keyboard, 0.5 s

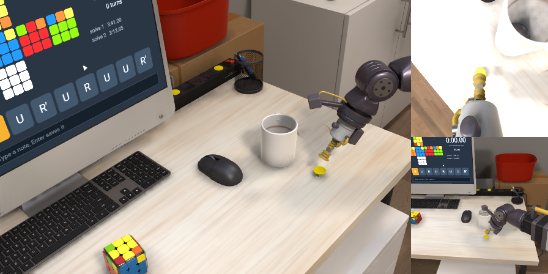R 221 652 807, -48 87 -13, -29 -1 96, 40. Camera 698, -3 59 81, 100 5 0

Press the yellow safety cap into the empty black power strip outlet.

> d3 f5
